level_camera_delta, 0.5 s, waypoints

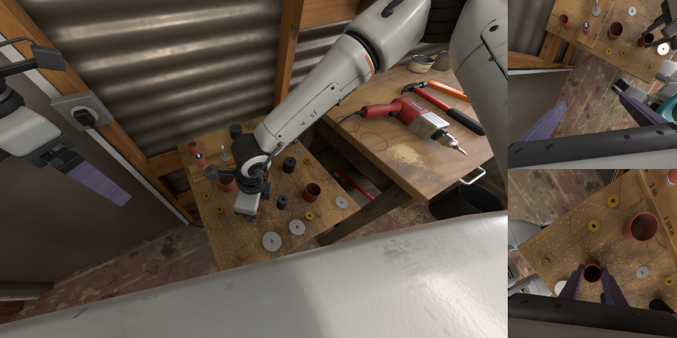R -5 489 191, 0 100 0, 23 0 97, 41. L -307 288 169, 0 100 0, 88 0 -47, 128. Base. Head -12 55. Camera 1277, 0 82 57, 100 0 0

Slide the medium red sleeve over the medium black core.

R479427680500524499498 E499500
